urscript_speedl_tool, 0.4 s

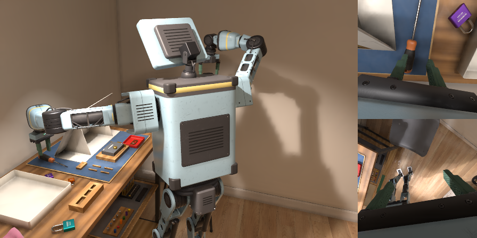R 204 469 1797, 0 100 0, 90 0 44, 110. L -681 792 1331, 0 100 0, -44 0 -90, 42. Base. Camera 1728, 1 40 92, 100 -3 0

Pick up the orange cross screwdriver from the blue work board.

speedl(in_tool([0.000, 0.000, 0.000, 0.00, 0.00, 0.00]), a=5) # right
rq_move(0) # right
speedl(in_tool([-0.063, -0.040, 0.046, 0.00, 0.00, 0.00]), a=5) # left
rq_move(157) # left
set_base([0.000, 0.000, 0.000])
